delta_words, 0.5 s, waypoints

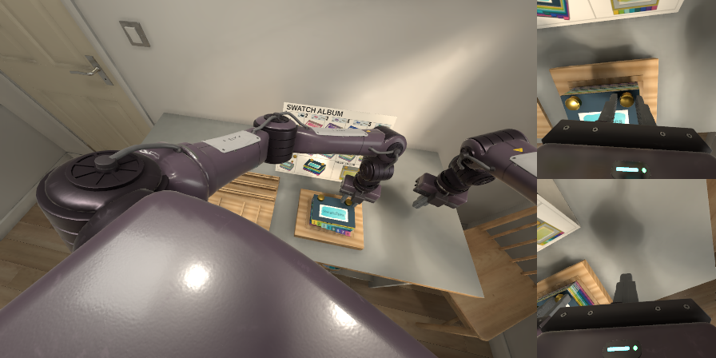R 491 592 267, 0 100 0, 85 0 -53, 0. L 291 646 302, -1 100 0, 93 0 -38, 33. Base. Head 39 58. Camera 753, 0 85 53, 100 0 0

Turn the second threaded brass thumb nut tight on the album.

R right 0 L right 1 ccw 6 close 33 B500500500
